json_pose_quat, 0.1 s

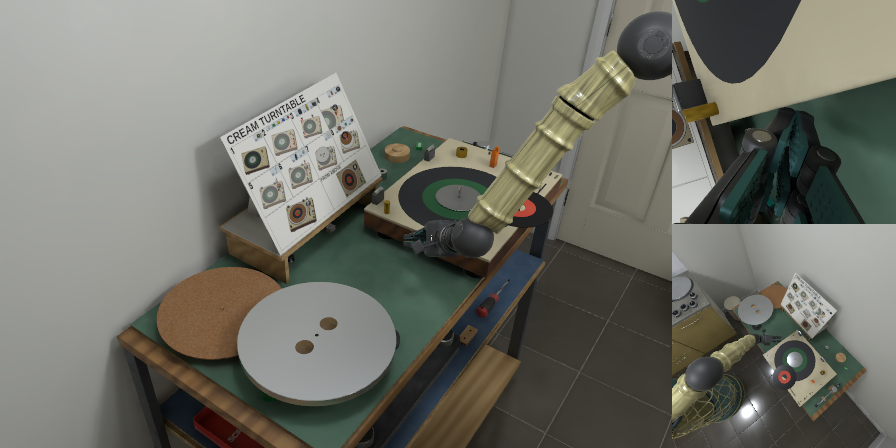R 920 -159 90, 72 -36 -59, -33 57 -76, 3. Base. Camera 414 934 1042, 45 -66 -60, -83 -55 -1
{"arm": {"position": [0.920, -0.159, 0.090], "rotation": [0.303, -0.323, 0.831, -0.337], "gripper": 0.003}, "base": [0.000, 0.000, 0.000]}

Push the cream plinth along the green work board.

{"arm": {"position": [0.920, -0.157, 0.089], "rotation": [0.296, -0.318, 0.833, -0.343], "gripper": 0.006}, "base": [0.000, 0.000, -0.002]}
